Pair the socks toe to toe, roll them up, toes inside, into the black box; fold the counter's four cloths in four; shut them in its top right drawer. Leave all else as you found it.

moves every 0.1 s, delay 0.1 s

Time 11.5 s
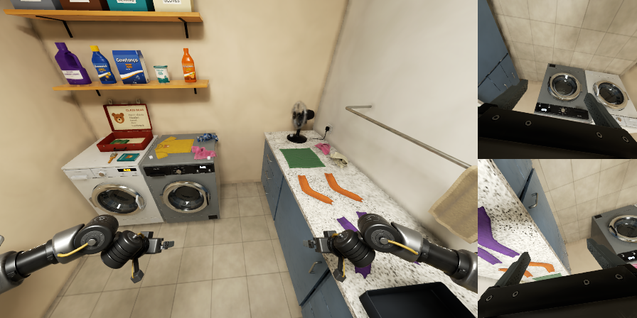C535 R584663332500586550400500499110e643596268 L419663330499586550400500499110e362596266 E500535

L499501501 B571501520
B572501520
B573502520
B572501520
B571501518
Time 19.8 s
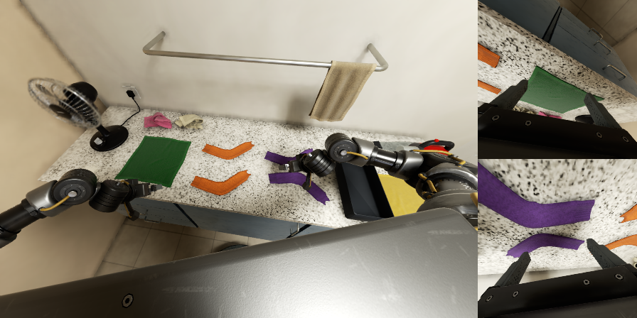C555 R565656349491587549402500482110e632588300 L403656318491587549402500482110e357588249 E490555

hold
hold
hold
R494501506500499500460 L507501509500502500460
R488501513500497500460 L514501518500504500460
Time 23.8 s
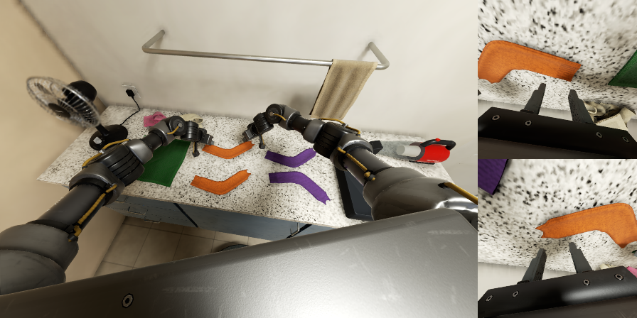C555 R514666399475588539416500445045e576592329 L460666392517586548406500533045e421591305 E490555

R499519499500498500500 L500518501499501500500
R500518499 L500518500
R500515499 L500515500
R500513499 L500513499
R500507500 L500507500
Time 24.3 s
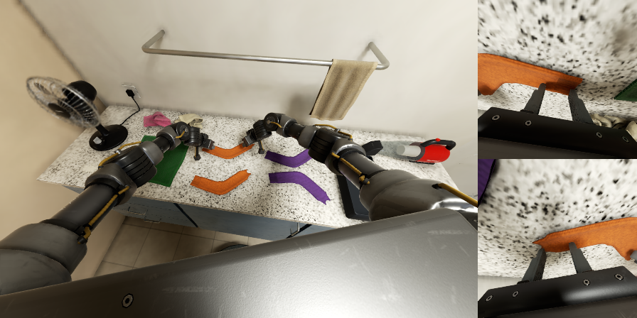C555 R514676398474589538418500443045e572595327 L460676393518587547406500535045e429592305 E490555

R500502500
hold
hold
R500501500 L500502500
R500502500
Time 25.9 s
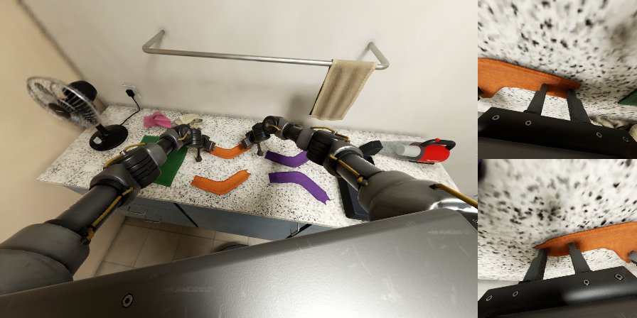C555 R513677397474588539418500443042e572596327 L461677393517587547406500534039e430593305 E490555

R497502498500499500497 L503502499500500500497
R496502498 L503502499
R497502498499500500497 L503502499499500500497
R497502497 L503502499
R497502498500500500497 L503502499500500500497
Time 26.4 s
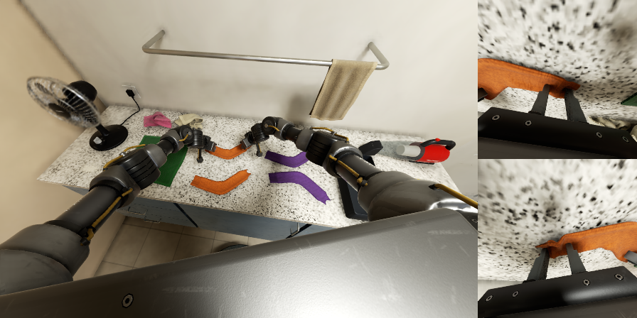C555 R511677397473588539418500443033e571596327 L463677392517586547406500534030e430594305 E490555

hold
R499502499500500500497 L501502499499500500497
hold
R500502500500500500497 L500502500500500500497
hold
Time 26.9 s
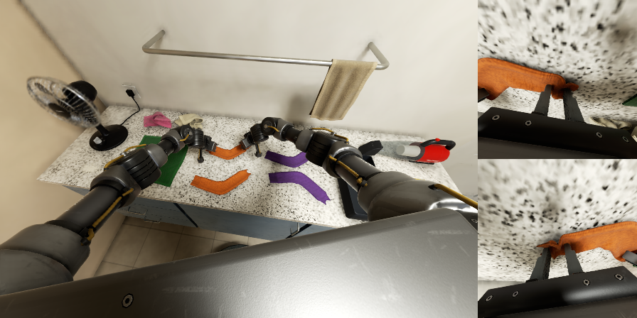C555 R510677396473588539418500443027e572597327 L464677392517587547406500534024e430594305 E490555

R500502500499500499497 L500502500500500500497
hold
R500502500500500500497 L499502500499500500497
hold
R501502500500500500497 L500502500500500500497
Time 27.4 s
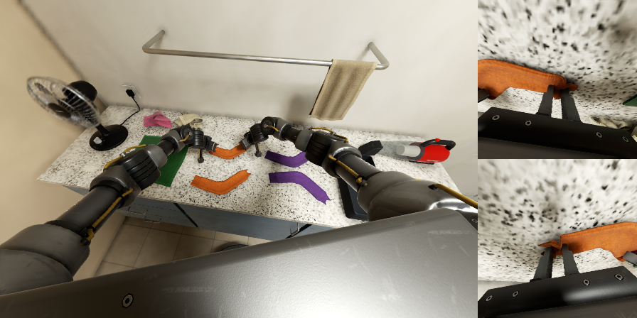C555 R510677396473588539418500443019e571597327 L464677392517586547406500534016e430594305 E490555

hold
R500502500500499499497 L499502500500500500497
hold
R501502500499500500497 L500502500499500500497
hold
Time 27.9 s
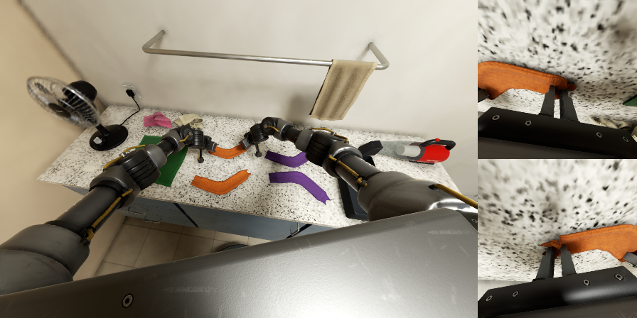C555 R510677396473588539418500443013e571597327 L464677392517586547406500535011e429594305 E490555

R500502500500500500497 L499502501500500500497
hold
R500502500500500499497 L499502500
hold
hold
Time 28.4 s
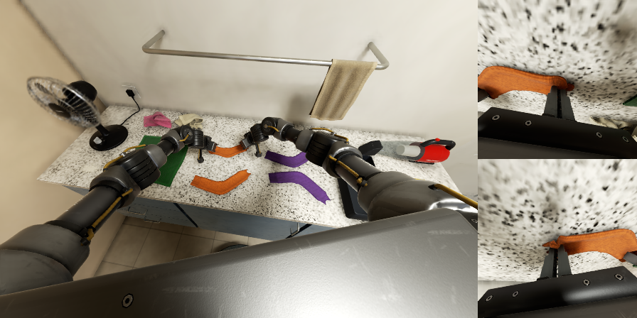C555 R510677396473588539418500443004e571597327 L464677392518586547406500535004e429594305 E490555

R500496500 L499497500499500500504
R500490500e505493504 L500491500e493494503
R500485501500500500504 L500485501e489492503
R500483500 L500482500e488493502
R500481499 L500480500e489493502
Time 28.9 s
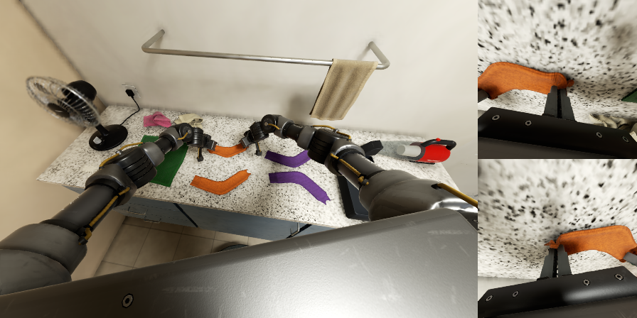C555 R510673396474588539418500443004e573594327 L464673391517587547406500535004e427592305 E490555

R500480499 L499480500e489492502
R500480501 L500481500
R500482501 L500483500
R500484500 L500484500
R500487499 L500486500
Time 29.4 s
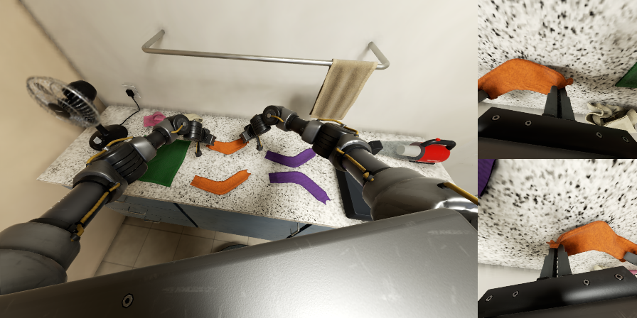C555 R510663396474588539418500443004e576590330 L464663391518587547406500535004e421589306 E490555

R500492499 L500492500
R500497500
L500500500
L500500500
R500500499 L500499499
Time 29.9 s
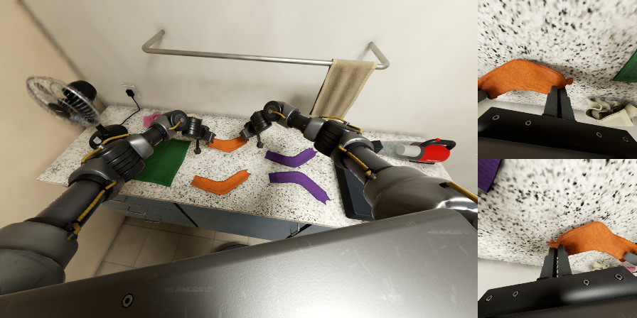C555 R510660396474588539418500443004e577589330 L464660391518587547406500535004e420587307 E490555

R499496493 L499495493
R498491488 L498491487
R498488485 L497488484
R498488484 L497487483
R497488483 L497488482500500500500
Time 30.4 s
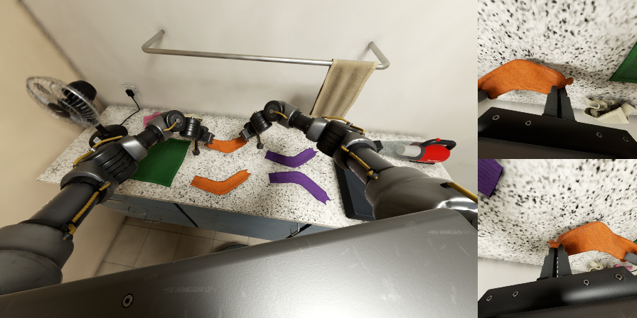C555 R510657392474588539418500443004e580589330 L463656387517587547406500535004e414588305 E490555

R498489482 L498490480
R498493479 L498494478
R497498475499499500500 L497498475499499500500
R497500473 L497500472
R497500472499499499500 L496500470499499501500
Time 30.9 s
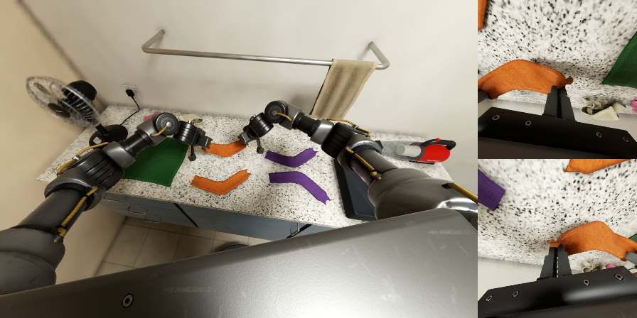C555 R509652381473588538418500443004e583591328 L462652376517587547406500534004e405591300 E490555

R497500471499499499500e504503497 L497501469e486505490
R497501470e504503497 L497501470499499500500e486504490
R497500470499499500500 L496501469499499500500
R497500470499498500500e502499500 L497500469499499500500
R497500471499498499500e501494503 L496500469499499500500
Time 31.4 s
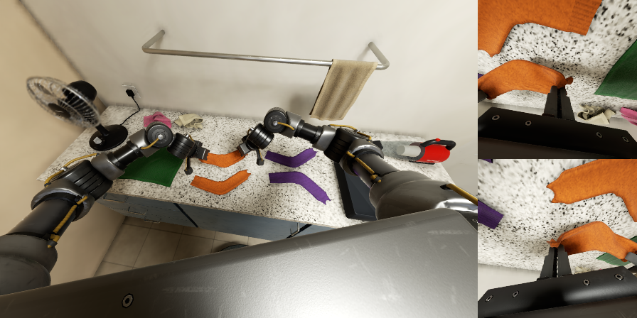C555 R507652365473589537419500441004e586593326 L460652360516587546405500532004e397594294 E490555

R497500472e499491505 L497500470499499500500e490499494
R497500473e498490506 L497500472499499501500e489492499
R497500474499499500500e497489507 L497500474e489488501
R497500476e496488507 L497500475499499500500e490487501
R498501478499499499500e494489507 L498501476e491488502
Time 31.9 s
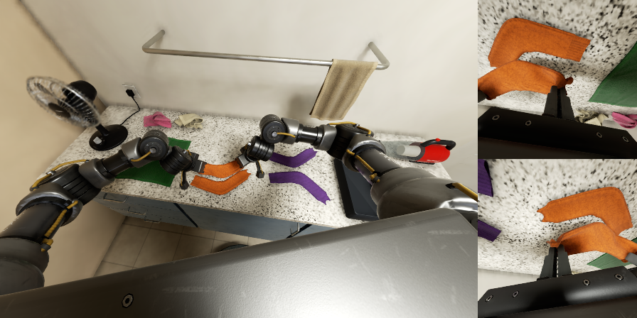C555 R506652351473589536420500440004e586589329 L458652344514588546405499531004e391593291 E490555

R498507481499499499500e495493505 L497507480e493492500
R498512485e496501500 L497512484499500500500
R498514487e498508496 L498514487
R499513489e499510495 L499514489
R500509493 L499509493
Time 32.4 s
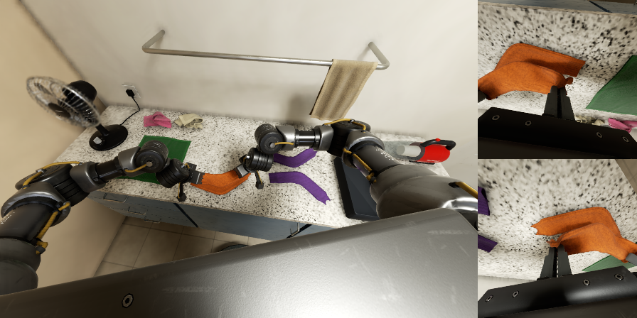C555 R505656341473590535421500439004e583588330 L457656334514588545405500530004e387591289 E490555

hold
hold
hold
hold
R499499496 L500499496
R499499492 L500499491
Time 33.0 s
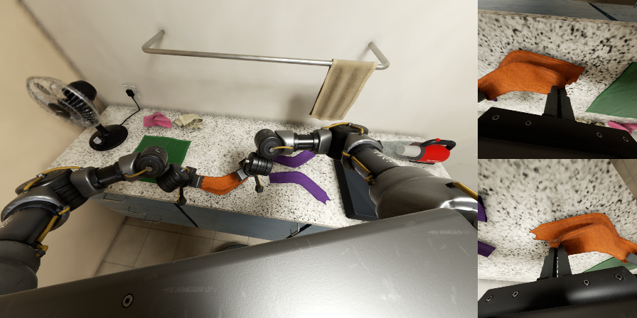C555 R505659339473590535421500439004e583590329 L457659332514588545405500530004e386593287 E490555

R499500489e496499502 L499500489
R499501489e495497503 L498501490
R499505494e498500501 L499506494
R499510501 L500511500
R500513506 L500513505
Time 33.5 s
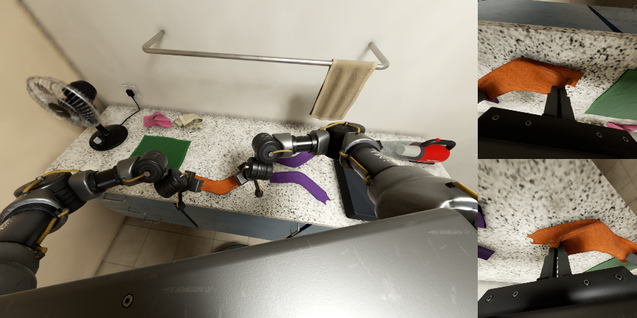C555 R504660335473590535421500439004e582589330 L457660328514588545405500530004e385594286 E490555

R500512509 L499511510
R500511511 L499510512
R500511512 L500511511
R500512511 L500512510
R500512509 L499512509
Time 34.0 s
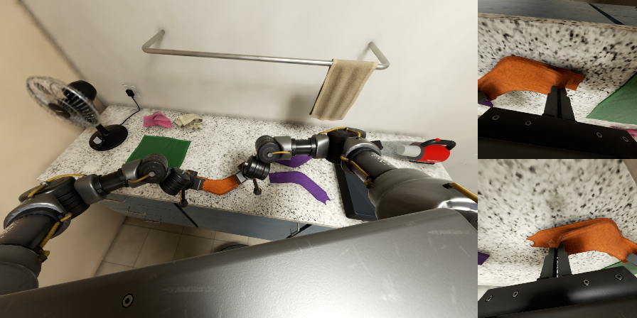C555 R504666341474590534421500439004e584593327 L456666333514588545405500530004e386597283 E490555

R500512508 L499512508
R501511507 L499512507
R501511505 L500511505
R500511504 L500510504
R499511503 L500510503
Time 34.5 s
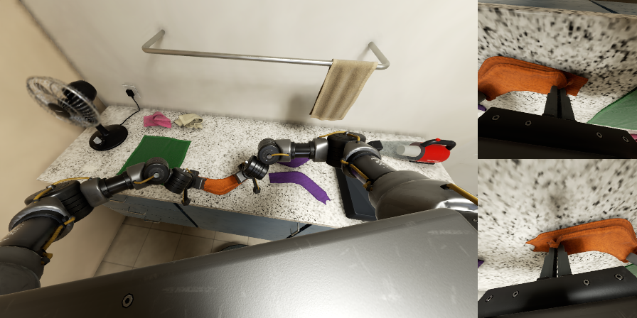C555 R504673344473590534421500439004e585595325 L456673337514588545405500530004e387600282 E490555

R499509502 L500509502
R500505501 L500506501
hold
hold
hold
hold
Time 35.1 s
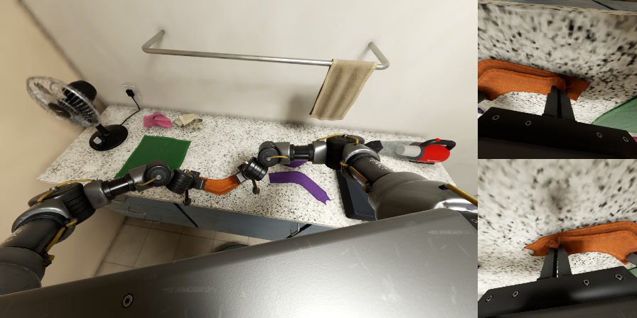C555 R503676345473590535421500439004e585597324 L456676338514588545405500530004e387602281 E490555

R502500502500500500540 L497500501500500500540
R505500503500500500540 L495500502500500500540
R506500504500500500540 L493500502500500500540e496495501
R506500504500500500539 L493500502500500500540
R505500505e504495502 L493500502
R505500505 L493500502
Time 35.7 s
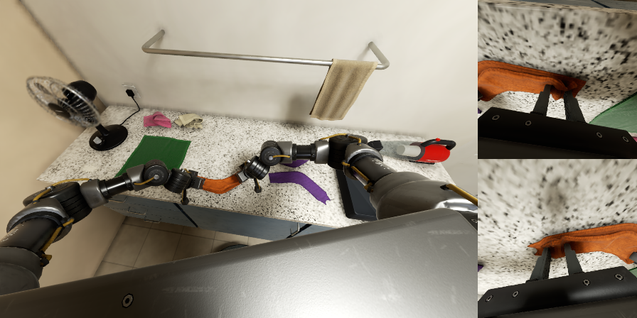C555 R506676347473590534421500439034e587597324 L453676339514588545405500530034e386600281 E490555

hold
hold
L500500501
hold
R500499500 L500499500
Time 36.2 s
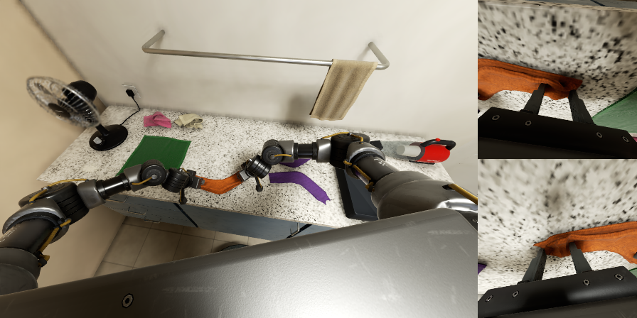C555 R507676348473590535421500439045e588595325 L452676339514588545405500530045e385600281 E490555

R500494500 L500494500
R501488500 L500489500
R501484500 L500484500
R500483500 L500482499
R499483500 L500483500
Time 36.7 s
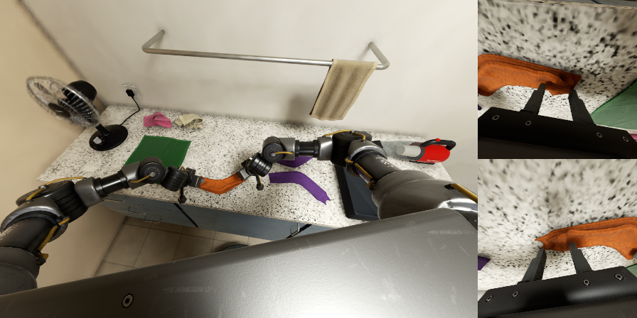C555 R507672348473590535421500439045e588594326 L452672339514588545405500530045e384598281 E490555

R500486500 L500486500
R500492500 L500492500
hold
L500500500
hold
R500499500
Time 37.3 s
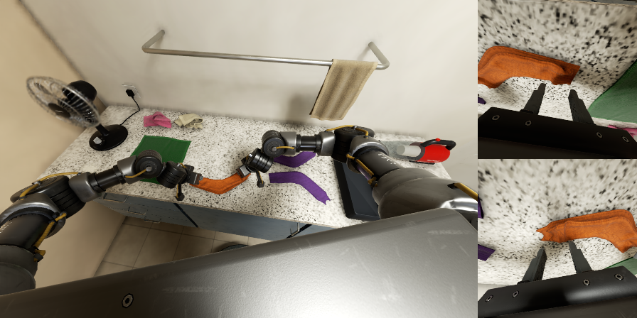C555 R507666348473590535421500439045e588591327 L452666339514588545405500530045e384596283 E490555

R500495500e499493501 L500495500e501493502
R500487500e500485501 L500487500e501485502
R500478500e500479501 L500478500e501479501
R500475499e500477501 L500475499e501478501
R500475499e499477501 L500475499e500477502
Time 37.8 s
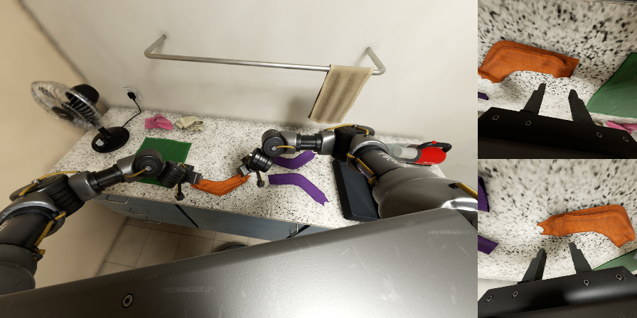C555 R507665348473590535421500439045e588591327 L452665339514588545405500530045e383596284 E490555

R500478500e500479501 L500478500e501478501
R500484500e500482499 L500484500e501482499
R500492500e500488498 Le501489498
hold
hold
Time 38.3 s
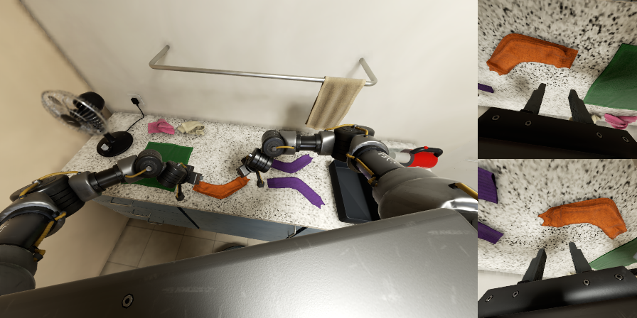C555 R507666348473590534421500439045e588590328 L452666339514588545405500530045e384595284 E490555

L500499500
hold
R500499500500500500525 L500499500500500500509
R501498499498502502500 L500501500
R502497498495504503500 L500504500499500501500
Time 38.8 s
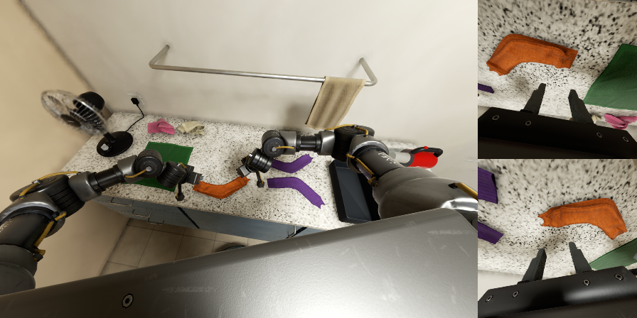C555 R507666348473590534421500439045e588590327 L452666339514588545405500530051e384595283 E490555

R502497498493506504500 L500506500
R502497498492506505500 L500505500
R502498497492506505500 L500505499499499500500
R502497497492506505500 L500505499
R502496497491506505500 L500506500499500500500
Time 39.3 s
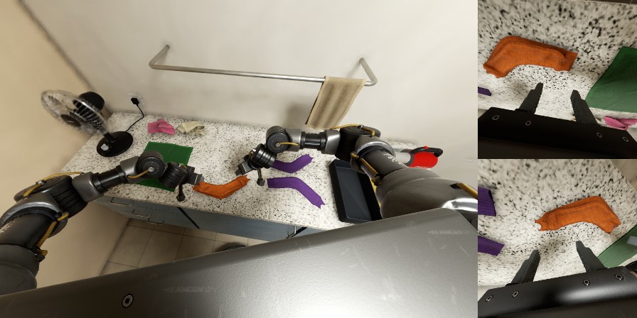C555 R508665347469592525415485449070e591590327 L452669339513589543404500529054e384596283 E490555

R503496497491507505500 L500506500
R503496497490507506500 L500506500499500500500
R502496497490507507500 L500507500
R502495497490508507500 L500507500499500501500
R502495497489508506500 L500507500499500501500
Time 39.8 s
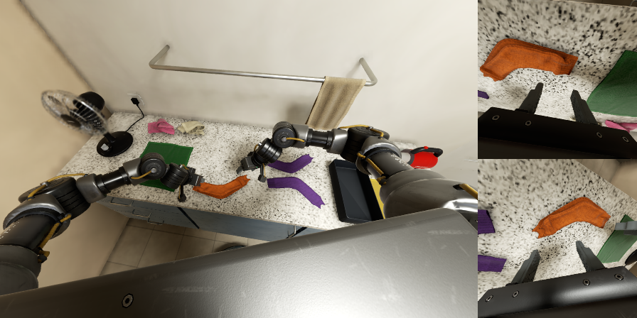C555 R509663345461591514412468464070e596590325 L452673339513590542404500529054e385598283 E490555

R502495497488508506500 L500507500
R502495497488509507500 L499508500499499500500
R503494496488509508500 L499508499498499500500
R503494497489509508500 L500508499
R503494497488509507500 L500508500499500501500
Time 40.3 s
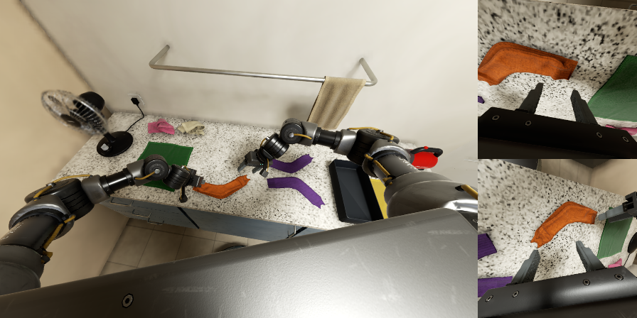C555 R511660343451587501413452487070e601590323 L451677339512591540404500528054e387599283 E490555

R502494496488509507500 L500508500499500501500
R502494497488509507500 L500508500498500500500
R503494498488508507500 L500508500
R502494498489508507500 L499507500499500501500
R502494497489508507500 L499508499499500501500
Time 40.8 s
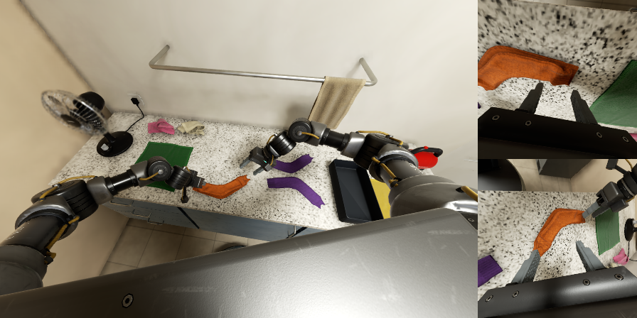C555 R512656342440580491420441513070e606592319 L451681339511592538404500528054e389601283 E490555

R502494497490508507500 L500507499
R502495497490508507500e510501493 L500507500499500500500
R502494498490508506500e508501494 L500507500
R502495499490507506500e508502493 L500507500
R501495498491506506500e507504493 L500506499
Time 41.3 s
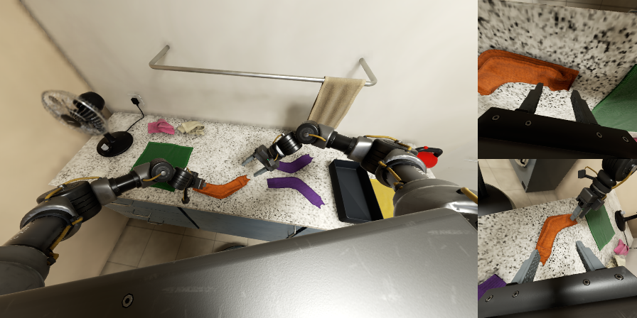C555 R513653341430570487431437535070e611593315 L451685339511593536404500528054e390602283 E490555

R502495498492506505500 L500505500
R502495498492506505500 L500505500
R502495499492506505500 L500505500
R501495499492506505500 L500505500
R501496499493505504500 L500505500
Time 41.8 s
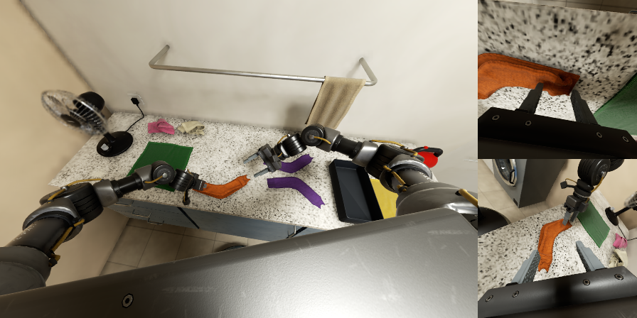C555 R514651341422561485442438552070e614595312 L451688339511593536404500528054e391604283 E490555

R501498499496503503500
hold
hold
hold
L499502500
L500503500e502498502
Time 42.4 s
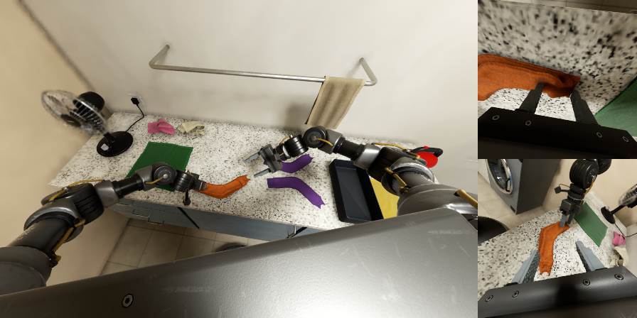C555 R514650340419557485446439558070e616596310 L451689339511593536404500528054e392604282 E490555

L500505500
L500505500
L500505499
L500503500
L500502500
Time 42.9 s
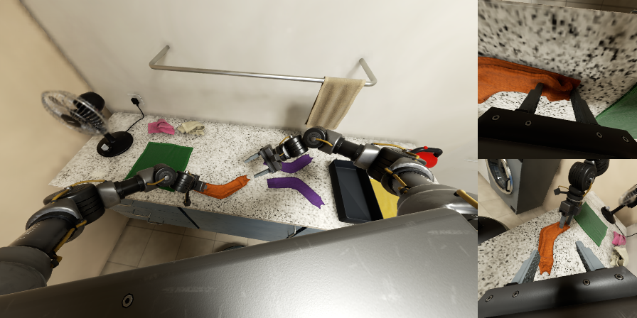C555 R514650340419557485446439558070e616596310 L451692339511593536404500528054e392605282 E490555

hold
hold
L500502500499500499500
L500502500499501497500
hold
hold
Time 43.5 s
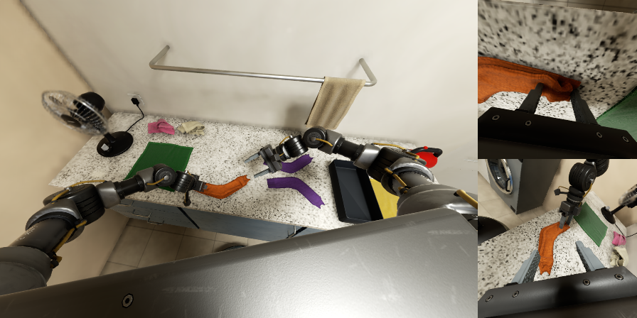C555 R514650340419557485446439558070e616596310 L451692339513593535404502529054e392605282 E490555

hold
L502501499499500500497
L503501498
L504502499
L504501498
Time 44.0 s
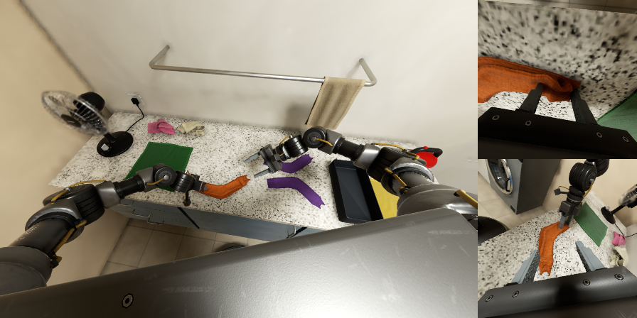C555 R514650340419557485446439558070e616596310 L452692339514593535404503529052e392605282 E490555

L505501498500500500497
L505502498
L505501498500500500497
L505501498
L505501499500500500497
